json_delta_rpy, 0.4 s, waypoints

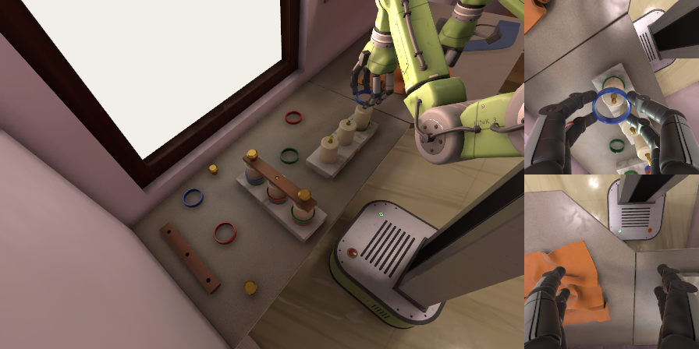R 231 -202 138, 0 0 -100, 0 100 0, 126, tips 18 -74 147, 18 74 147, -18 74 147, -18 -74 147. L 331 5 140, 1 -1 -100, -87 50 -2, 41, tips 19 28 146, 18 -29 146, -18 -28 146, -18 29 146. Base. Camera 111 602 603, 45 -37 -81, -72 -69 -9

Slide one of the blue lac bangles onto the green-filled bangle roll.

{"right": {"position": {"x": 1.5, "y": -0.3, "z": -0.4}}, "left": {"position": {"x": -4.1, "y": 0.8, "z": -11.6}, "rotation": {"roll": 0.3, "pitch": 0.7, "yaw": 0.0}, "grip": 0.19, "thumb": {"thumb_x": -1.0, "thumb_y": -9.3, "thumb_z": -2.3}, "index": {"index_x": 0.0, "index_y": 11.9, "index_z": -3.0}, "middle": {"middle_x": 0.0, "middle_y": 11.9, "middle_z": -3.0}, "ring": {"ring_x": 0.0, "ring_y": -12.6, "ring_z": -3.0}}, "base": {"forward": -0.6, "left": -0.2, "turn_left": 0.0}}
